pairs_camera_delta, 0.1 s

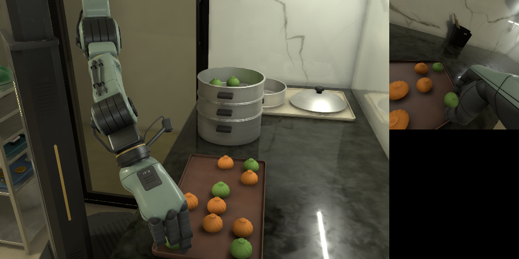R -39 207 704, 14 86 48, 51 35 -78, 29, tips 19 23 148, 20 90 150, 8 53 89, -13 48 80. Base. Camera 1336, 0 -90 -44

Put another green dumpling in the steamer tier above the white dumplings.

position x=+0 y=+0 z=+0 rotation rx=-0.1 ry=+0.0 rz=+0.0 grip=-2 thumb thumb_x=+0 thumb_y=+3 thumb_z=+0 index index_x=+0 index_y=-3 index_z=+0 middle middle_x=+0 middle_y=+0 middle_z=-1 ring ring_x=+0 ring_y=+0 ring_z=+0 | base forward=+0 left=+0 turn_left=+0.0
